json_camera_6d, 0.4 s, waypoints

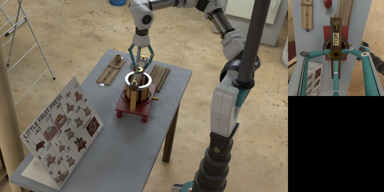R -24 -137 1875, -7 75 66, 75 48 -46, 44, tips 0 -28 199, 25 14 199, -24 14 200. Base. Camera 1378, 7 -75 -66
{"arm": {"position": [-0.024, -0.137, 1.875], "rotation": [0.662, -0.461, 0.591, 0.746, 0.479, -0.462], "gripper": 0.044, "thumb": [0.000, -0.028, 0.199], "index": [0.025, 0.014, 0.199], "middle": [-0.024, 0.014, 0.200]}, "base": [0.000, 0.000, 0.000]}

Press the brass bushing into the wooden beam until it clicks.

{"arm": {"position": [-0.024, -0.133, 1.879], "rotation": [0.662, -0.461, 0.591, 0.746, 0.479, -0.462], "gripper": 0.043, "thumb": [0.000, -0.028, 0.199], "index": [0.024, 0.014, 0.199], "middle": [-0.024, 0.014, 0.200]}, "base": [0.000, 0.000, 0.000]}
